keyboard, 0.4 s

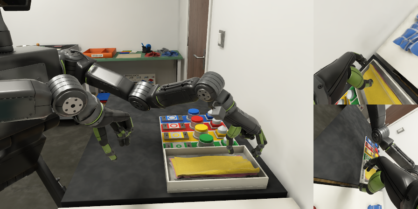R -106 332 499, 29 96 -4, 26 -4 96, 50, tips 15 15 124, 24 79 126, 6 79 125, -10 40 66, -22 39 59. L 246 382 550, 4 100 6, -98 3 18, 50, tips 14 -15 125, 24 -80 126, 7 -80 125, -10 -40 66, -21 -39 59. Base. Camera 494, -1 38 92, 100 2 0

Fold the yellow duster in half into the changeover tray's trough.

R> a17 r2 s9 k1 e3 j1 x1 L> d5 f12 s2 k3 q11 j1
